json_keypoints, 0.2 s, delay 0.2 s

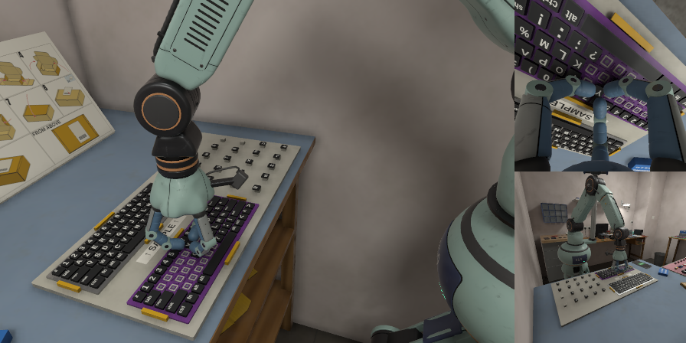R 452 127 16, 1 1 -100, -9 100 1, 14, tips 0 -15 133, 12 7 133, -13 7 132. Base. Camera 180 513 435, 31 -80 -52, -94 -35 -2
{"arm": {"points": [451.0, 125.9, 135.7, 453.1, 110.0, 15.6, 450.2, 143.5, 15.9], "thumb": [0.0, -15.3, 132.7], "index": [12.0, 6.9, 133.1], "middle": [-13.5, 7.4, 132.5]}, "base": [0.0, 0.0, 0.000]}

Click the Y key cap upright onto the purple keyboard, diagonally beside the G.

{"arm": {"points": [451.2, 125.9, 135.6, 453.7, 103.9, 15.5, 449.7, 149.6, 15.8], "thumb": [0.0, -21.0, 132.7], "index": [17.6, 9.9, 133.1], "middle": [-18.3, 10.2, 132.6]}}
